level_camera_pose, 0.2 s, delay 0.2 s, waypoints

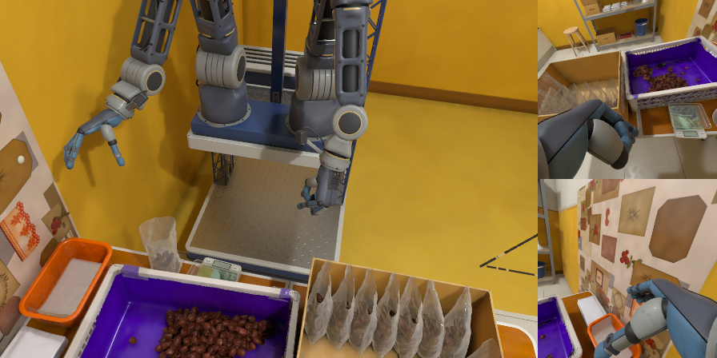R -349 605 667, 6 74 -67, -95 -17 -27, 81, tips 13 -10 103, 18 89 104, 3 90 105, -11 90 102. L 91 699 643, -54 82 19, -23 -36 91, 0, tips 18 -37 68, 15 -39 104, 5 -37 62, -8 -34 56. Camera 964, 2 69 72, 100 -2 0
R413651417506574433405483473081t500500500i500500500m500500500r500500500 L523675411446582519477464591000t500500500i500500500m500500500r500500500

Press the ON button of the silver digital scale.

R414662415514577437411482458081 L509686412472595512468479592000i500499501m500501500
